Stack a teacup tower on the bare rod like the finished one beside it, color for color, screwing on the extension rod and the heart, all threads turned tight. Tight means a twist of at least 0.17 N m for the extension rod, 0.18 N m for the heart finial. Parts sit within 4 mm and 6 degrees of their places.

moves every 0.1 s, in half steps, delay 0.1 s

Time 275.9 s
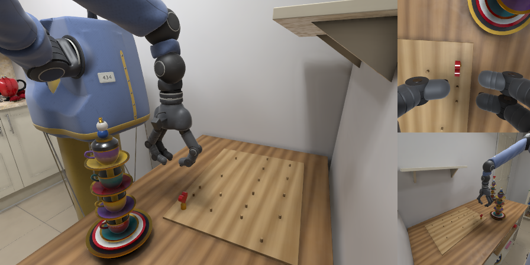C521 R482581391499600500409499542032t500472658i515526660m485527660e409443331

R515596514501492498500
R510576510500492497500e532574482
R505552507e513574477
R502526504e501550483
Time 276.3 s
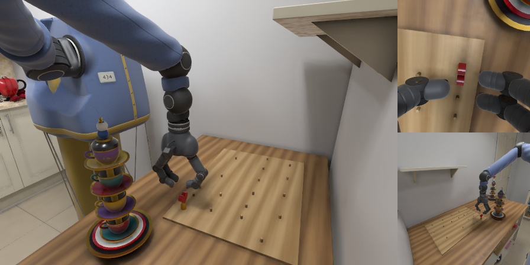C521 R485598393499600500407499538032t500472658i515526660m485527660e418457329

hold
hold
hold
R500514503500506500500
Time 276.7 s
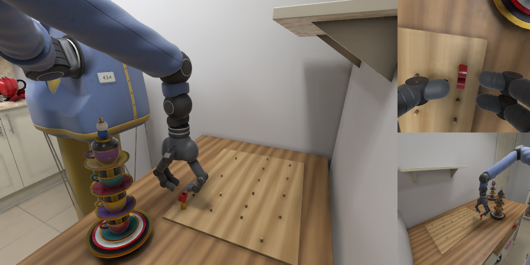C521 R485599393500600500407499538032t500472658i515526660m485527660e418460328

R500528503500514500500
R500538503
R500540503498504499500
R500532503
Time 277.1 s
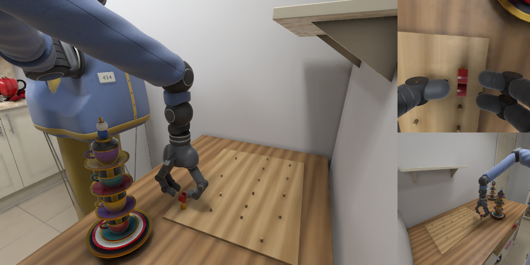C521 R486607393500600500410499544032t500472658i515526660m485527660e420465327

R498518503e497530490
R498506503e490526487
Re492514491
R500496503
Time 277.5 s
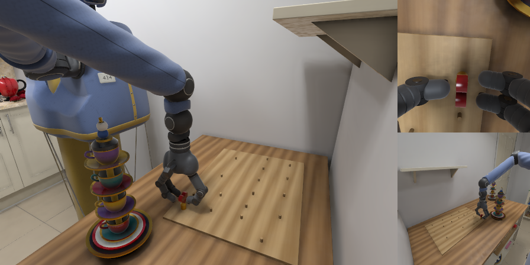C521 R485610393500600500410500544032t500472658i515526660m485527660e420470326

R500496503500500500500t500505500i500496500m500495500
Rt500506500i500495500
Ri500495500m500495500
Rt500503500i500495500m500495500
